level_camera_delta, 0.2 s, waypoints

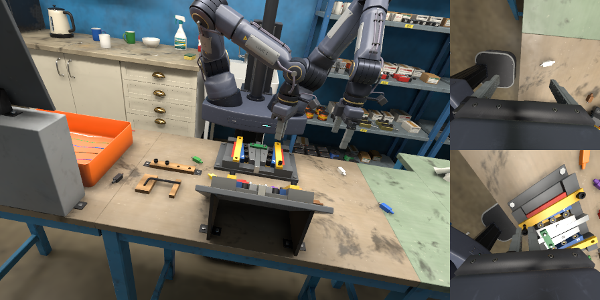R 231 402 780, 0 100 0, -57 1 -82, 12. L 436 385 774, -1 100 0, -14 0 -99, 108. Base. Camera 487, 5 52 85, 100 -10 0

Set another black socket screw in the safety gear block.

R501505500499500500488
